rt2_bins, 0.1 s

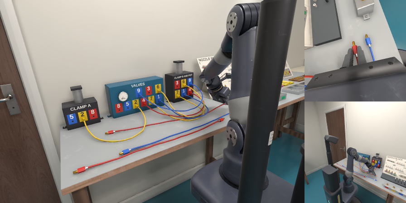R 365 -261 50, 0 -63 -77, -100 -1 0, 15. Base. Camera -254 509 398, 85 -42 -33, -47 -88 -7

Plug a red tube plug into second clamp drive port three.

0 116 118 142 128 128 128 255 128 128 128
